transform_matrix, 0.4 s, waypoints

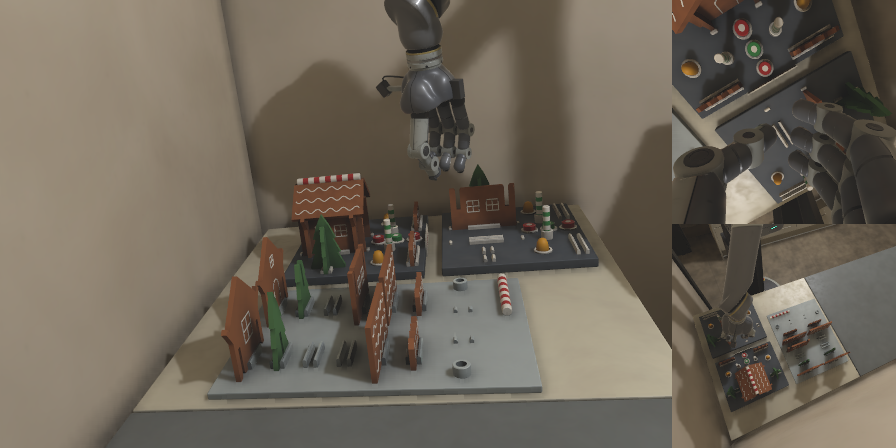R 556 -304 166, -6 -13 -99, -61 -78 14, 13, tips 0 -20 176, 30 17 178, 0 17 178, -30 16 178. Base. Camera 650 856 446, 9 -95 -30, -99 -5 -13
matrix: 0.790 -0.610 -0.057 0.556 -0.612 -0.780 -0.133 -0.304 0.037 0.140 -0.989 0.166; gripper: 0.013; thumb: 0.000 -0.020 0.176; index: 0.030 0.017 0.178; middle: 0.000 0.017 0.178; ring: -0.030 0.016 0.178
base: 0.000 0.000 0.000

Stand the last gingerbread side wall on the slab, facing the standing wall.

matrix: 0.455 -0.887 -0.083 0.624 -0.890 -0.450 -0.070 -0.206 0.025 0.106 -0.994 0.167; index: 0.030 0.016 0.177
